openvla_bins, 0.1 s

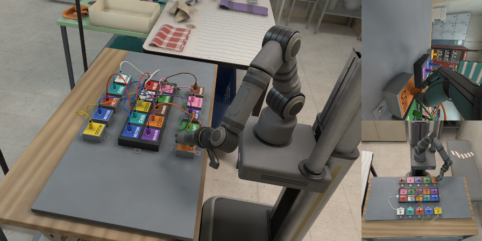R 14 67 1034, -1 10 99, -99 -16 1, 0, tips 14 32 104, 13 51 105, 6 38 53. Base. Camera 780, 9 -77 -63

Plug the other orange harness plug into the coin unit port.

128 128 128 128 128 128 0 127 121 130 126 136 130 128 128 128 128 128 128
